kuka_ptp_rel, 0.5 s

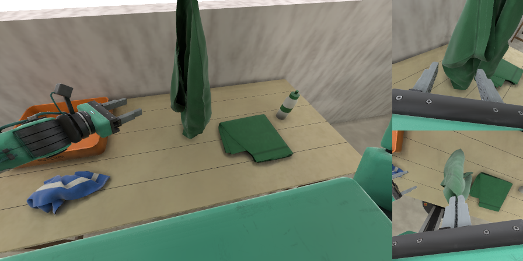R joints 143 16 -118 67 -42 97 14, 605 -93 625, 9 5 -99, 48 -88 0, 2. L joints 78 67 -85 138 29 -26 56, 513 117 329, 62 -73 -28, -76 -64 -1, 66. Torso joints 673. Base. Head -12 52. Camera 129 -14 656, 60 -13 -79, -21 -98 0

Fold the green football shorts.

R: PTP_REL {A1 1.33, A2 -1.25, A3 -2.94, A4 -1.30, A5 0.97, A6 -0.76, A7 13.44}
R: GRIP(0.8)
L: PTP_REL {A1 -4.51, A2 -4.15, A3 3.01, A4 -2.41, A5 -5.82, A6 -0.45, A7 3.32}
L: GRIP(68.9)
